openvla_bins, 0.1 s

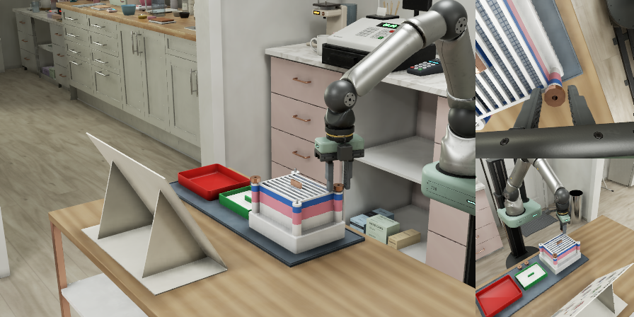R 248 65 1687, 3 94 33, 97 -10 22, 33. Base. Camera 771, -2 -94 -33

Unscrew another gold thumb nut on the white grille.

128 128 128 129 170 142 77 128 128 128
